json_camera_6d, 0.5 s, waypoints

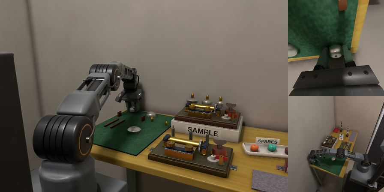R -58 63 1249, 9 90 42, -90 -11 42, 37. Base. Camera 1261, -1 -97 -25
{"arm": {"position": [-0.058, 0.063, 1.249], "rotation": [-0.428, 0.417, -0.802, -0.899, -0.108, 0.424], "gripper": 0.037}, "base": [0.000, 0.000, 0.000]}

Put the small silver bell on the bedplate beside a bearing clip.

{"arm": {"position": [-0.041, 0.005, 1.205], "rotation": [-0.478, 0.406, -0.779, -0.873, -0.122, 0.472], "gripper": 0.029}, "base": [0.000, 0.000, 0.000]}
